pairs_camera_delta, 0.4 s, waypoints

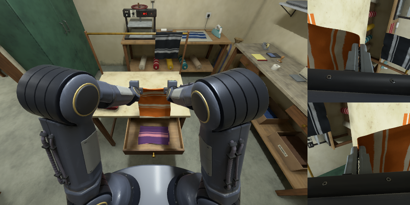R 101 -92 729, 0 -28 96, 0 96 28, 2. L -106 -91 730, 0 -28 96, 0 -96 -28, 2. Base. Head 0 50. Camera 1600, 0 -64 -77

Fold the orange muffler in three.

R: position x=+0 y=-5 z=+36 rotation rx=-1.9 ry=+0.0 rz=+0.1 grip=-2 | L: position x=+0 y=-5 z=+36 rotation rx=-1.9 ry=+0.0 rz=+0.0 grip=-1 | base forward=+0 left=+0 turn_left=+0.0 | head pan=+0.1 tilt=+0.0
